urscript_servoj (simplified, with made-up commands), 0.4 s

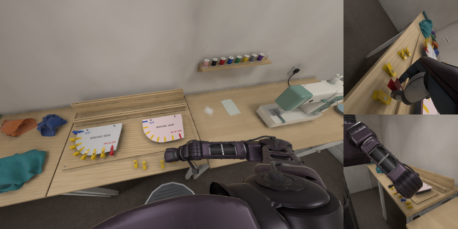R joints 28 51 -80 126 29 -42 -12, 296 -50 44, 26 -1 -97, 6 100 1, 6, tips 13 26 105, 13 52 106, 5 37 56, -9 34 50, -18 34 45. Torso joints 768. Base. Head -12 53. Camera 123 -21 672, 58 -12 -80, -21 -98 0
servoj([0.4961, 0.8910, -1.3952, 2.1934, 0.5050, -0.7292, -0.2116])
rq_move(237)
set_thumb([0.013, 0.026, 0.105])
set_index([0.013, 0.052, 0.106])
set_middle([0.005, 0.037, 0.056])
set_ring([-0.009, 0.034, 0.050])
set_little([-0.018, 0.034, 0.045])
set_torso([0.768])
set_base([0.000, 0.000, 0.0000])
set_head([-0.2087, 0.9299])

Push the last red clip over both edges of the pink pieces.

servoj([0.4959, 0.8889, -1.3950, 2.1938, 0.5037, -0.7325, -0.2104])
rq_move(255)
set_thumb([0.013, 0.032, 0.103])
set_index([0.014, 0.045, 0.103])
set_ring([-0.009, 0.035, 0.050])
set_base([-0.002, -0.015, -0.0160])
set_head([-0.2059, 0.9300])
